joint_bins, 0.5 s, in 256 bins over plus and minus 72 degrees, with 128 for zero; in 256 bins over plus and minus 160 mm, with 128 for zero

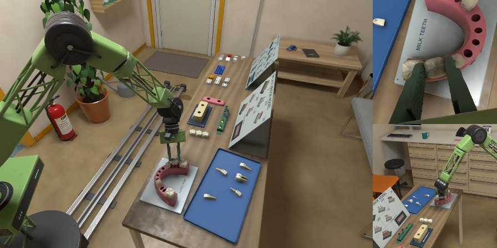R joints -14 42 103 -43 54 138, 828 57 90, -1 -57 -82, -100 4 -1, 29. Torso joints 535. Base. Camera 779 -595 913, 11 73 -68, 99 -15 0

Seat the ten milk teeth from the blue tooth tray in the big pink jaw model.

128 128 128 128 128 128 0 128 128 128 128
